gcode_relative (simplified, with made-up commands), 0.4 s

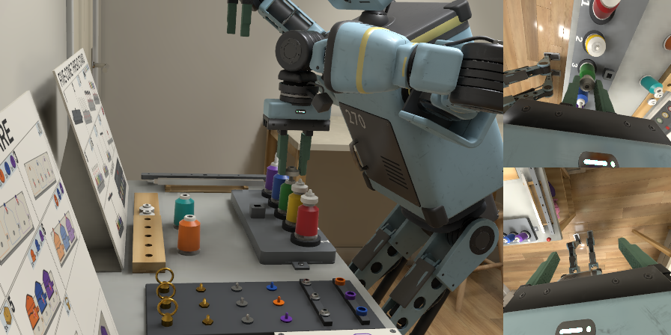R 406 -148 336, 0 0 -100, 0 -100 0, 110. L 423 314 115, 0 0 -100, 99 -12 0, 27. Base. Camera 821 1285 383, -30 -92 -25, -95 30 7

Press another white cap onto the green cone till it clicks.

T2 G91 G1 X0.1 Y0.1 Z-14.8 A0.0 B0.0 C0.0 S15.7
